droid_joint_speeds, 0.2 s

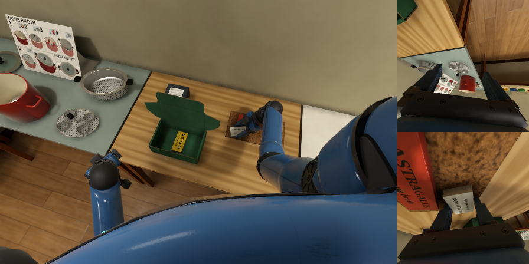R joints 33 17 61 30 -91 -114, 476 -338 25, 11 53 -84, -98 21 0, 53. L joints -6 -22 133 -23 -77 34, 409 266 208, 55 32 -77, -50 87 0, 94. Torso joints 789. Base. Camera 92 -17 895, 44 -12 -89, -27 -96 0

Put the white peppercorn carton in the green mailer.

[0.00, 0.01, -0.03, 0.00, 0.01, -0.01, 0.50, 0.00, 0.00, 0.00, 0.00, 0.00, 0.00, 0.00, 0.000, 0.000, 0.000, 0.00]
